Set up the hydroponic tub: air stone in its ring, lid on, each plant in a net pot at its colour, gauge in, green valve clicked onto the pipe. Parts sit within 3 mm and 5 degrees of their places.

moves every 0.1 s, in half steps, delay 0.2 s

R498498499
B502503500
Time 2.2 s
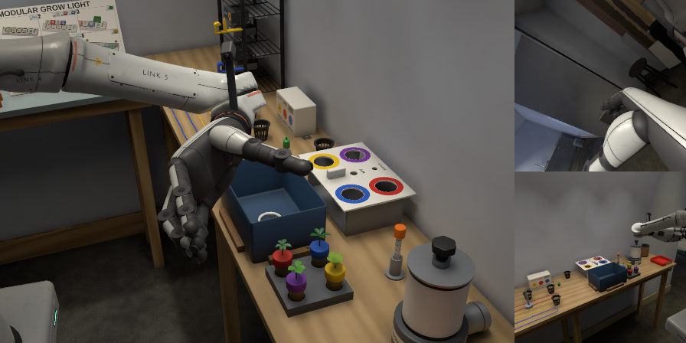C532 R494598397553498415417521448136t521485675i530648677m506649678r482650673l460647646e398568431

B507512500
B515524500
R500500504 B521534500
B527543500
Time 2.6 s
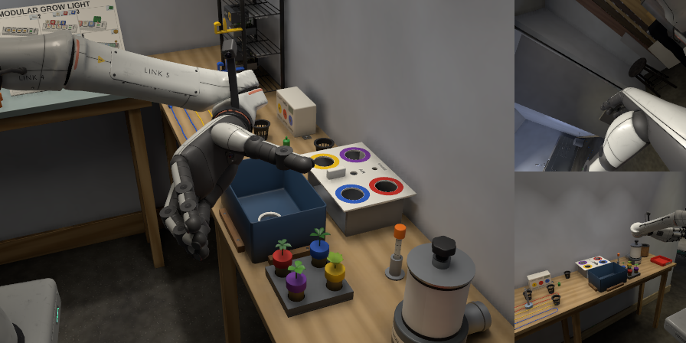C532 R495598400553498415417521448136t521485675i530648677m506649678r482650673l460647646e398568434

B530548499
B532551499
B532551500
B530549500
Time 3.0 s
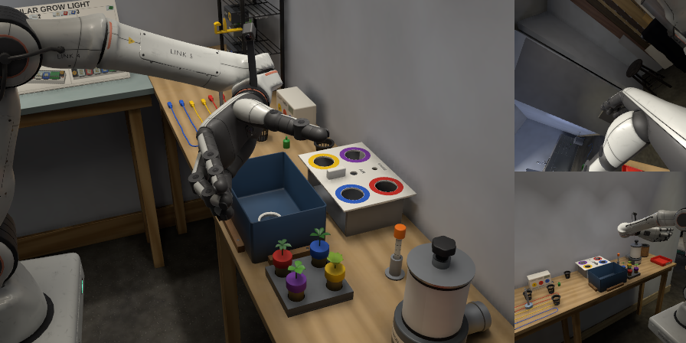C532 R503598422553498415417521448136t521485675i530648677m506649678r482650673l460647646e405568453

B527544500
B522537499
B516526500
B509515500
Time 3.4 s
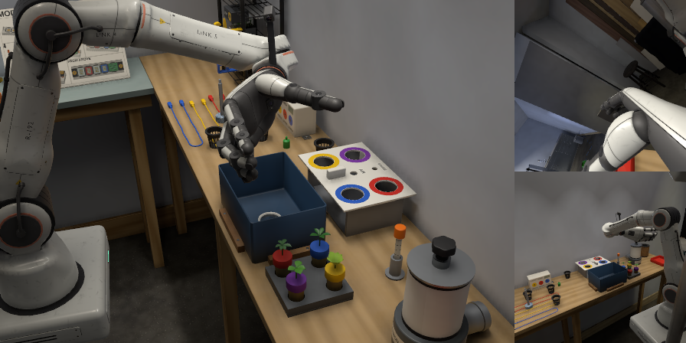C532 R511598445553497415417520448136t521484675i530648677m506649678r482650673l460647646e413568477

hold
hold
hold
hold
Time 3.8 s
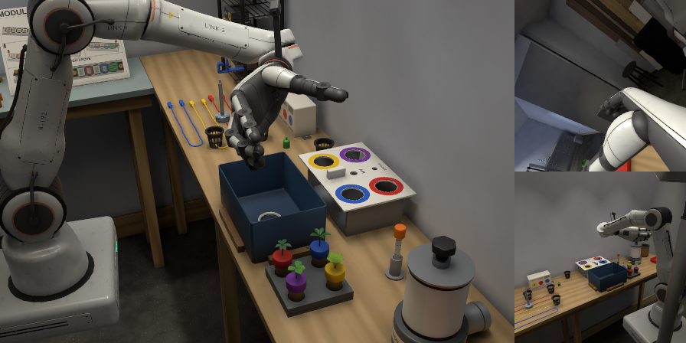C532 R512598451553498415417521448136t521484675i530648677m506649678r482650673l460647646e416568486

hold
hold
hold
hold
Ri498500500m500482499r500493501l500499500
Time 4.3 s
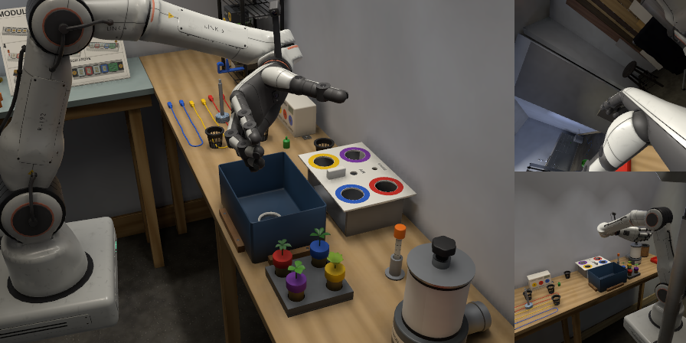C532 R513598451553498415417521448136t521484675i530648677m506649678r482650673l460647646e416568486

Ri495500500m500444486r500461498l502479508
Ri493500499m502421452r502417467l507436502
Ri494500499m503437432r503419431l510413468
Rm503471446r503454427l507435435
Rr501489461l503475441
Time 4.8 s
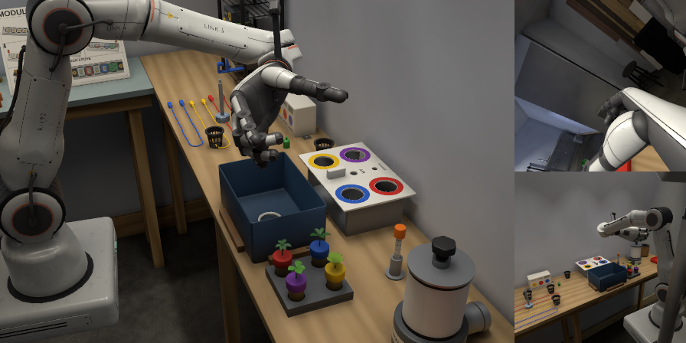C532 R513598451553498415417521448114t521485675i525648677m506591661r483603668l463619654e416568486

Rm500499493r501499491l500500469
Rr500500497l501500495
Rm500500499r501500497l501500497
Rr500500497
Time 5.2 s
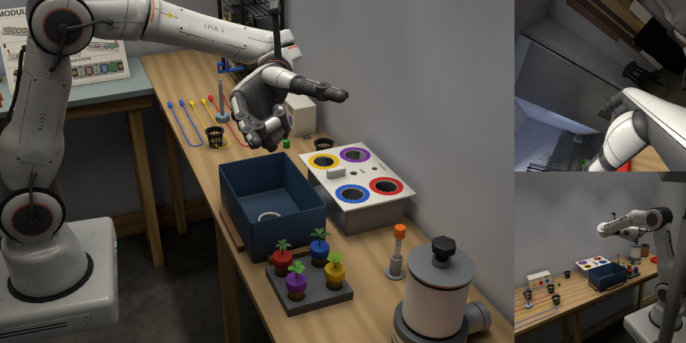C532 R513598451553498415417521448099t521484675i522648676m509562607r485556599l469555588e416568486

R500500500r500500498
R503502506501498503500r500501498
R507502513503494506500
R510504519504492509500r500501499
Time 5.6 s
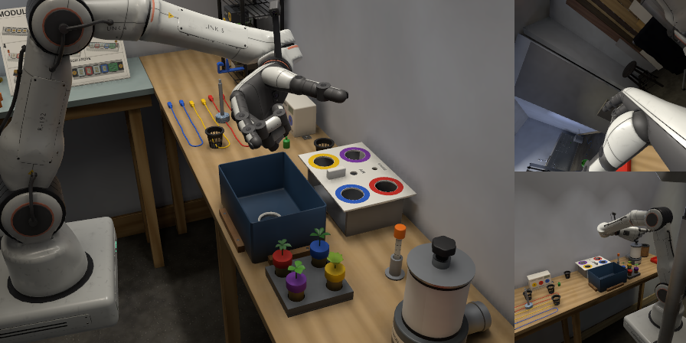C532 R513598451553498415417521448100t521484675i522648676m509562606r486556596l470555585e416568486

R513506526505490512500
R520510534506488515500
R522512539507486515500
R526516548507482517500
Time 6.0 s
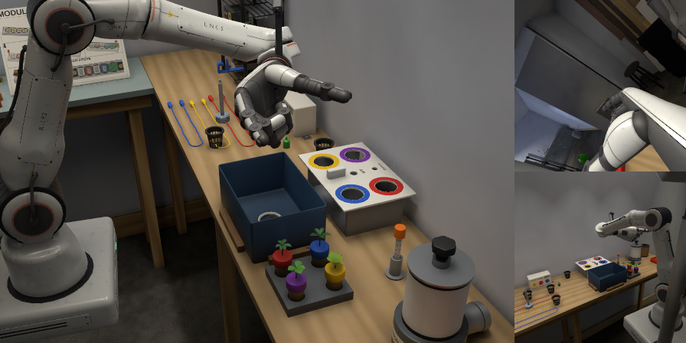C532 R516600455557503418419516444100t521484675i522648676m509562606r486557595l470555585e416568487

R527518556507478520500
R528520565510476524500
R528522574509472525500
R528526586508468527500
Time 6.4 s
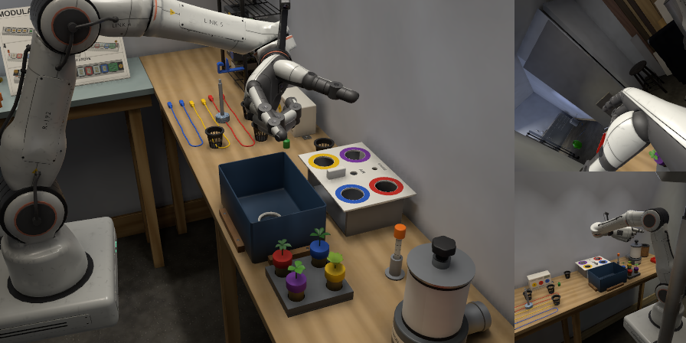C532 R522604467566516426425509435100t521484675i522648676m509562606r486557594l470555585e417569490

R527530597509466530500
R525532609511462531500
R522534622510458533500
R514536633510454533500
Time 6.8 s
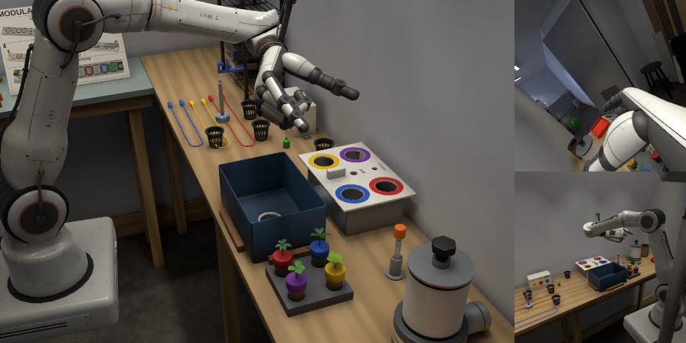C532 R529611487575534443440499420100t521484675i522648676m509562606r486557594l470555585e417570494

R505540644510450533500
R497540660509446534500
R486540672509442534500
R473536683508436532500
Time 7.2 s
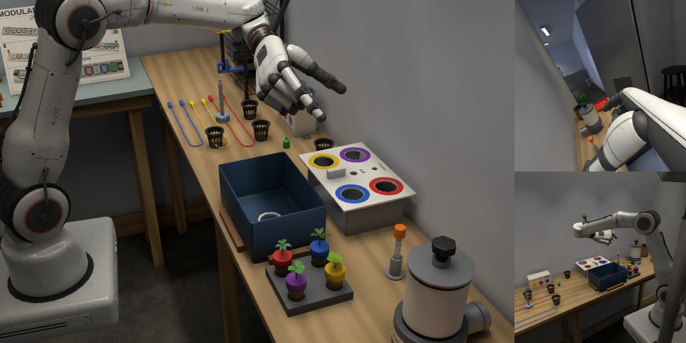C532 R533621518578556471469493405100t521484675i522648676m509562606r486557594l470555585e416571500

R459532692507432529500
R449526693507430524500
R447514685506428519500
R451500665503432511500
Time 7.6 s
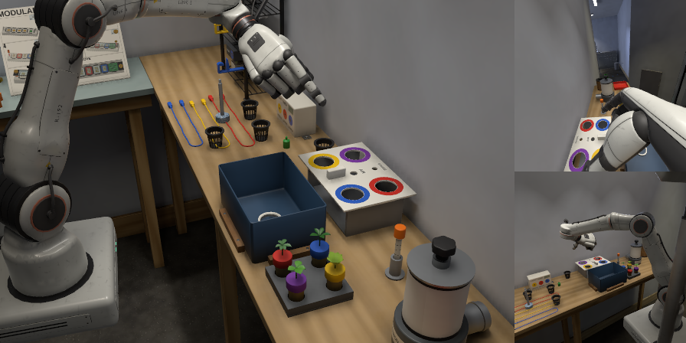C532 R526632566565576510521495402100t521484675i522648676m509562606r486557594l470555585e412573509

R459488646501434503500
R471476623500438496500
R485466603500442488500
R499456581499446481500
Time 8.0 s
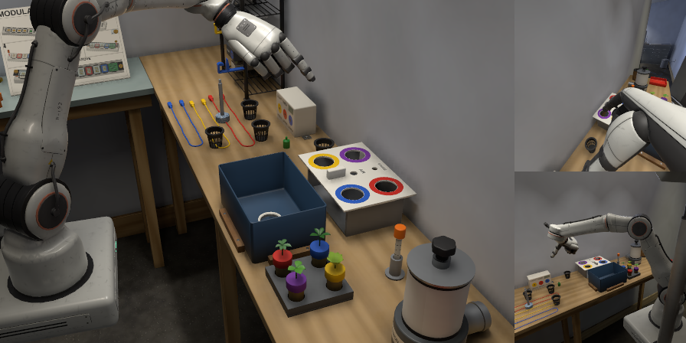C532 R516633599550580534560497420100t521484675i522648676m509562606r486557594l470555585e410574512

R509450567496450477500
R516448554494454474500
R516450545491456470500
R514452537491456470500
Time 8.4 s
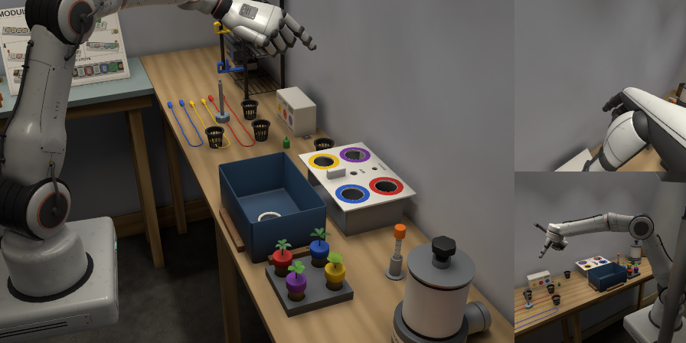C532 R515624620542576549585485450100t521484675i522648676m509562606r486557594l470555585e408573511

R508454532491456470500
R501462528489456471500
R492470527486456472500
R485476524485456473500
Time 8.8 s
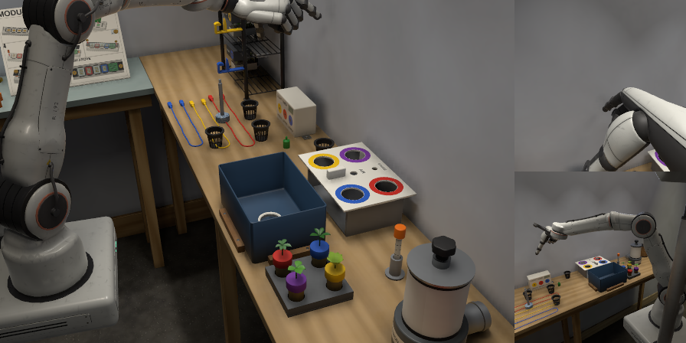C532 R518614630541572556591462482100t521484675i522648676m509562606r486557594l470555585e408571508

R478484520484458475500
R473494517481458476500
R465500518478456477500
R461506517478456479500
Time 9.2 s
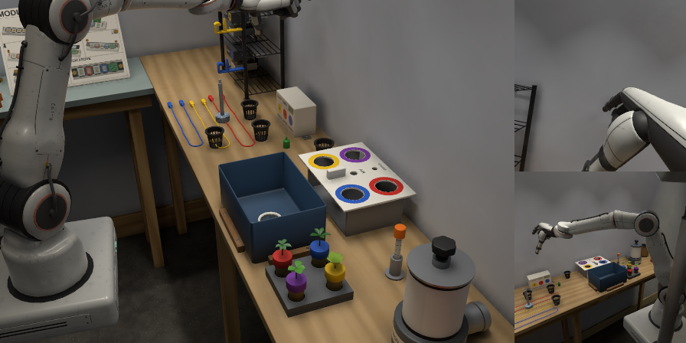C532 R514610636536572559582445517100t521484675i522648676m509562606r486557594l470555585e408570504

R456510517478456479500
R451514519478456479500
R448518520476456478500
R450522521476456478500
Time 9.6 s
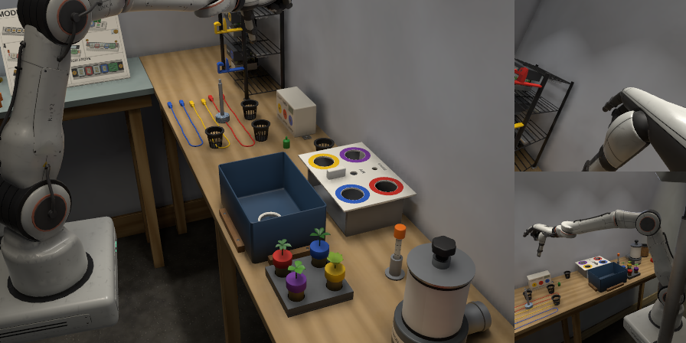C532 R504613641530577556556438555100t521484675i522648676m509562606r486557594l470555585e409570502

R449524522476456478500
R449522522477456476500
R447524521478454474500
R450526521479456475500
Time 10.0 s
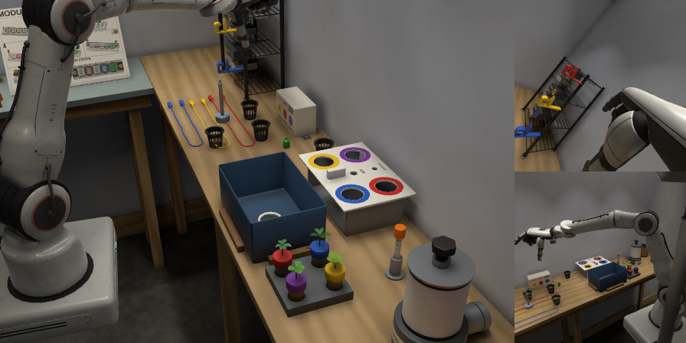C532 R494618646528581551528442577100t521484675i522648676m509562606r486557594l470555585e410571504

R453524520479456475500
R455526516482458474500
R460526515484460475500
R464524512485462478500
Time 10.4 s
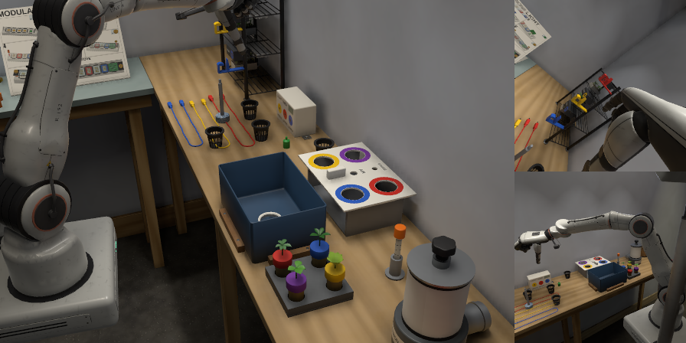C532 R483624651529584546489455589100t521484675i522648676m509562606r486557594l470555585e413573509

R467524510485464478500
R469522506486466479500
R472520505487468482500
R476520503489472483500
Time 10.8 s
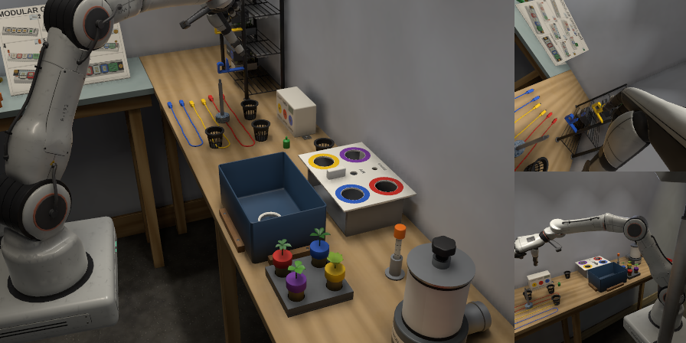C532 R476630655532584544457471586100t521484675i522648676m509562606r486557594l470555585e415577514

R479518500491474484500
R483516498492476486500
R487514500492480489500
R489512499492484489500
